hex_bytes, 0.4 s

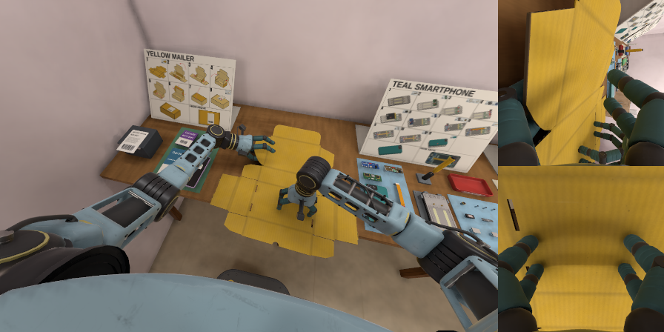R 166 615 251, 0 100 0, -97 0 24, 90, tips 19 -53 131, 19 53 131, -19 53 131, -19 -54 131. L 76 574 470, 91 41 4, 41 -90 -15, 54, tips 19 35 131, 19 -35 131, -19 -38 131, -19 35 131. Base. Head 12 55. Camera 629, 0 82 57, 100 0 0

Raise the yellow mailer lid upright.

7FF7FD80D80080080031B80080080080080080080080D80280080080077594F7667E9753A7583280080080080080080080081E801800800800800800800800800
